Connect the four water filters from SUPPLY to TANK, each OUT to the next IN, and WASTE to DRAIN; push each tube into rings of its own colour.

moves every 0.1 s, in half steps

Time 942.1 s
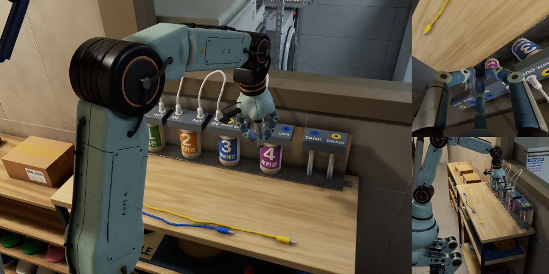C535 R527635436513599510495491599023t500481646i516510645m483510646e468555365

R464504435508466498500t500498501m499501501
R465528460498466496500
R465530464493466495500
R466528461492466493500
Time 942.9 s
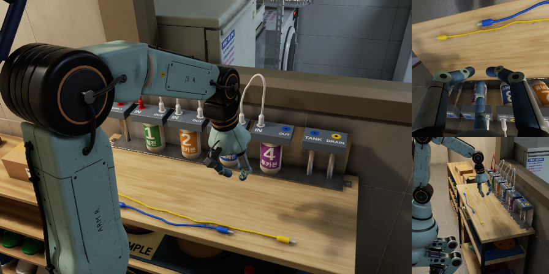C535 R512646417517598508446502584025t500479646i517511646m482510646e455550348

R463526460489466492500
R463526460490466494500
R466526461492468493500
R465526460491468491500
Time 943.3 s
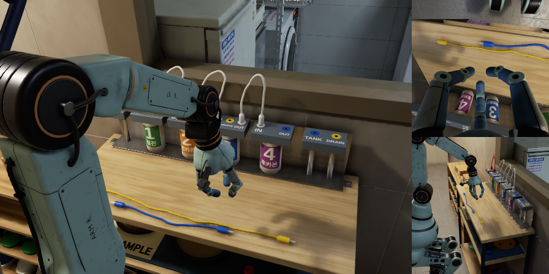C535 R504652408521598506426511567025t500479646i517511646m482510646e451549340

R466526461489468492500
R465528464490468494500
R472540472492468493500
R480550483492470493500
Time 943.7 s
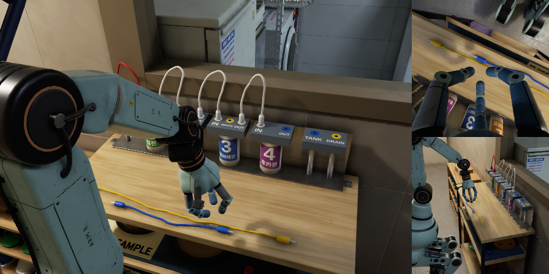C535 R498658401525597506414519548025t500479646i517511646m482510646e450549333

R490552498495478494500
R499548507498486496500
R502534508499492498500
R502518504
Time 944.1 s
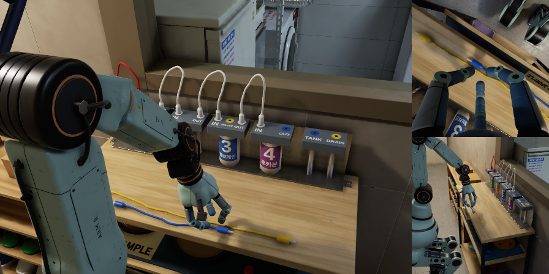C535 R497668402527596506410523537025t500479646i517511646m482510646e454549339

R501506502
hold
hold
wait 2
R512516505
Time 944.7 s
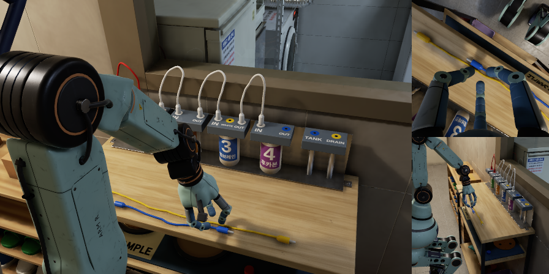C535 R497669402527596506410523537025t500479646i517511646m482510646e454549340

R521532509
R514532506
R505522502
R502516499
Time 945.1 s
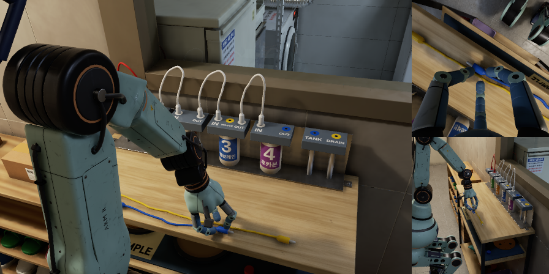C535 R500675403527596506410523537025t500479646i517511646m482510646e457550347

R502512499
R500508500
R499506498
R504506498500500500500
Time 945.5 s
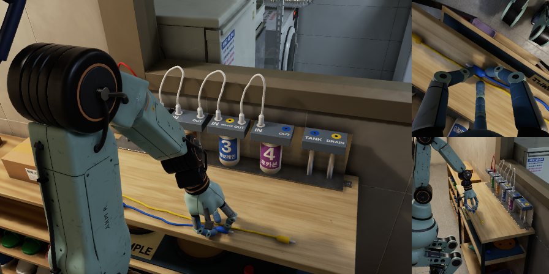C535 R500676403528596506410524537025t500480646i517511646m482510646e458550349

R507506496t500499501
R507504496
R505504497
Rt500496502
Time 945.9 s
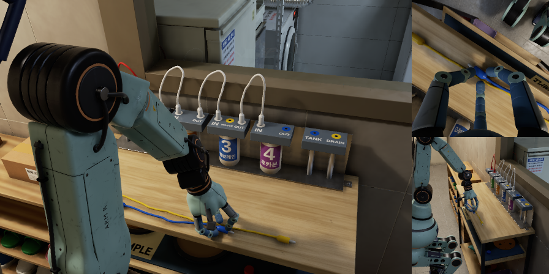C535 R501676403528596506410524536024t500481645i517511646m482510646e458550349

Rt500495502
hold
Rt500495502
Ri500499500m501500500
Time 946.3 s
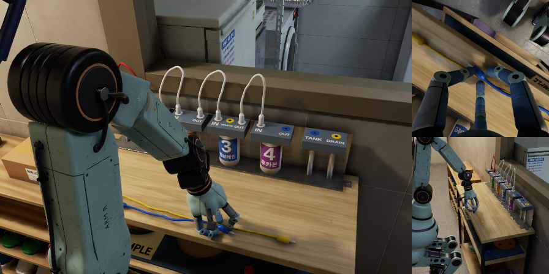C535 R501676403528596506410524536025t500479646i517511646m482510646e458550349

R501504497t500499501i497497500m504498500
R503504496
R505504497i496498500m504497500
Ri496498500m504497500
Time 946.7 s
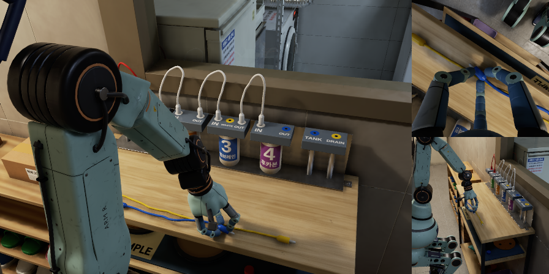C535 R502676403528596506410524536019t500480646i515509647m486508647e458550349

R504502498t500498501i500501500m504497500
Ri501500500m505498500
R502496499t500505498i492495496m507497496
R500488500
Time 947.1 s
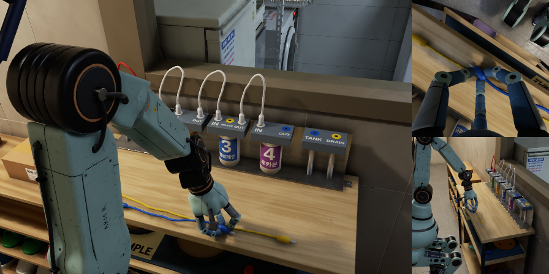C535 R502676402528596506410524537017t500480646i515508647m488507647e457550349

R500480500t500506498i490495496m506496496
R499472498i490495495m507497496
R500476500t500504499i489495495m509497496
R500486500t500505498i488495494m511497495
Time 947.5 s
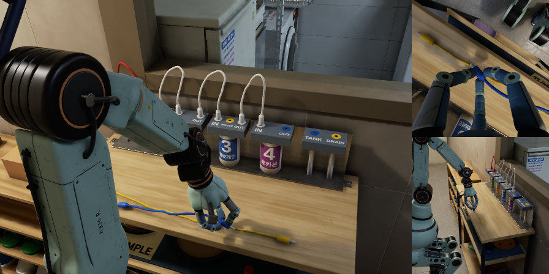C535 R502671402528596506410523537014t500483645i514507646m488505646e455549345

Ri487494493m512496494
Rt500506497i486494493m513496493
Rt500507497i485493492m514495493
Rt500507497i484493491m515495492
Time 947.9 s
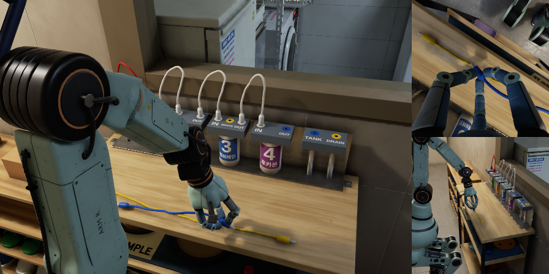C535 R502670402528596506410523537012t500485645i513507646m488505646e455549344

Rt500507497i483492490m516494491
Ri482492489m518494490
R505492497501500506500t500508496i480491488m519494489
R513478495505500513500
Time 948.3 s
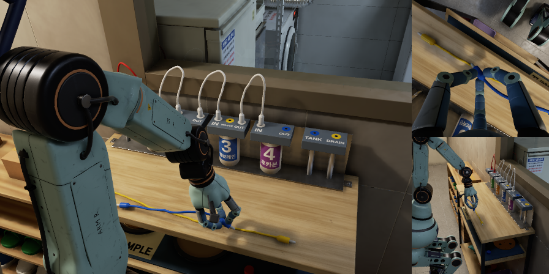C535 R503669402524597507409520537011t500486644i513506646m489505646e454549344

R520464492507500521500t500509495i478491487m521493487
R527456491509500529500t500509496i477490486m522493487
R529452491511500533500t500509495i476490485m523492485
R529448491511500535500t500509495i475489484m524492484
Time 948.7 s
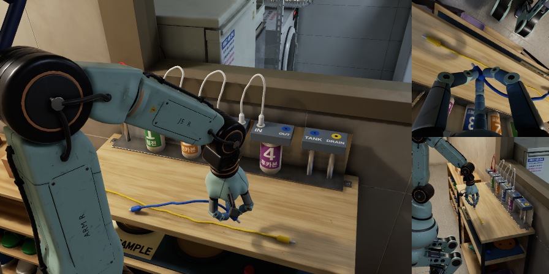C535 R508659400503599514408497538010t500487643i513506646m489505646e450549345

R528448490511498535500t500510495i474489483m525492484
R529452491511498533500t500510495i473489482m526491483
R530452493511500533500t500511495i472488481m527491482
R533452494511500533500i472488480m528491481
